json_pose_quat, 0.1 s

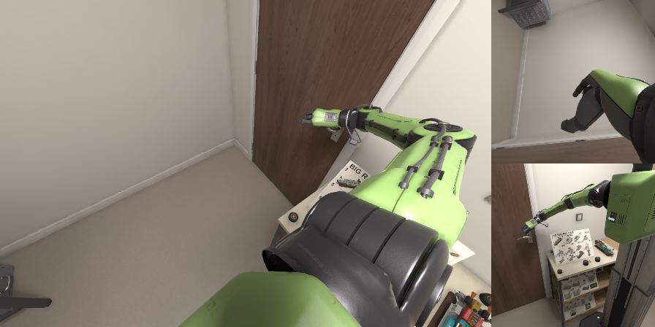R 434 -637 328, 71 -21 -68, 52 80 30, 40, tips 15 9 124, 15 84 125, 6 43 74, -10 40 66. Base. Head -38 52. Camera 110 -47 837, 48 -38 -79, -61 -79 0
{"arm": {"position": [0.434, -0.637, 0.328], "rotation": [0.401, 0.318, 0.859, 0.026], "gripper": 0.040, "thumb": [0.015, 0.009, 0.124], "index": [0.015, 0.084, 0.125], "middle": [0.006, 0.043, 0.074], "ring": [-0.010, 0.040, 0.066]}, "base": [0.000, 0.000, 0.000], "head": [-0.662, 0.909]}

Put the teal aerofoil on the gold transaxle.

{"arm": {"rotation": [0.402, 0.317, 0.859, 0.027]}, "base": [-0.054, 0.000, -0.001]}
